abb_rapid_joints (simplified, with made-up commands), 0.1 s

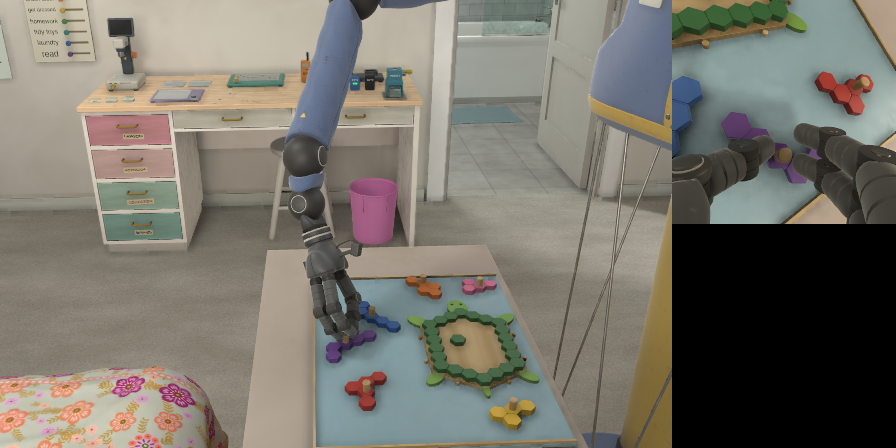R joints 77 42 -122 91 -29 18 95, 682 -165 53, -12 56 -82, 73 61 30, 16, tips 0 -20 176, 15 18 178, -15 19 178. Torso joints 872. Camera 1095 912 833, -31 -85 -43, -94 35 -1
MoveAbsJ [77.4,42.2,-122.4,90.9,-28.9,18.1,94.7], v10, fine, tool0;
g_MoveTo 15.9;
Set_thumb [0.0,-19.9,176.0];
Set_index [15.2,18.1,178.1];
Set_middle [-15.2,18.9,177.8];
Set_torso [871.6];

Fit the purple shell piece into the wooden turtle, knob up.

MoveAbsJ [76.9,42.0,-122.3,90.6,-28.7,18.0,94.6], v50, fine, tool0;
g_MoveTo 8.6;
Set_thumb [0.0,-16.0,176.0];
Set_index [15.2,13.2,178.1];
Set_middle [-15.2,14.9,177.8];
